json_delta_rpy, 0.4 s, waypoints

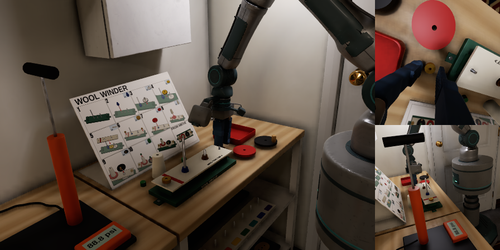R 514 86 31, -1 11 -99, -17 98 11, 34. Base. Camera -129 870 517, 66 -65 -37, -71 -70 -6

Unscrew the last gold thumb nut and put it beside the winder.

{"arm": {"position": {"x": -6.5, "y": 39.3, "z": 72.4}, "rotation": {"roll": 0.4, "pitch": 0.1, "yaw": -15.5}}, "base": {"forward": 0.2, "left": 0.0, "turn_left": 0.0}}
